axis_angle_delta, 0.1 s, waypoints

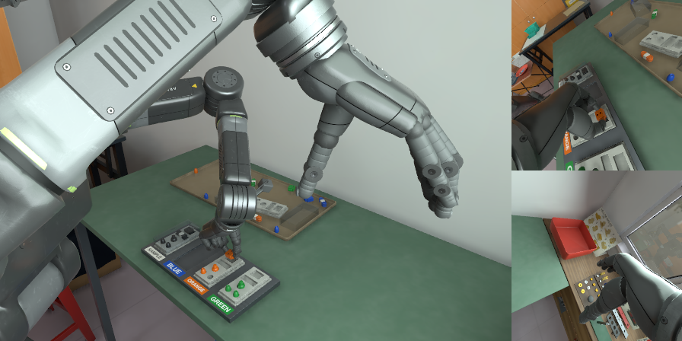R 580 -180 472, 0 0 -100, 100 0 0, 96, tips 15 -12 123, 21 106 124, 4 106 125, -13 107 122, -28 104 102. L 334 250 46, 16 9 -98, 80 -59 8, 12, tips 15 -28 124, 16 -66 125, 6 -45 63, -10 -43 56, -22 -41 51. Base. Camera 529 -522 661, -14 88 -45, 99 14 -3

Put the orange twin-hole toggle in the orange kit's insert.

right position: 0.0 0.0 0.0; rotation: 0.81 -0.28 -0.52 0.2
left position: 0.0 -0.1 -0.4; rotation: -0.60 0.80 0.03 0.7; gripper: 0.0; thumb: 0.0 -1.0 -0.2; index: 0.1 1.0 -0.2; middle: 0.0 0.1 0.1; ring: 0.0 0.0 0.0; little: 0.1 0.1 0.1
base: 0.1 0.0 0.0
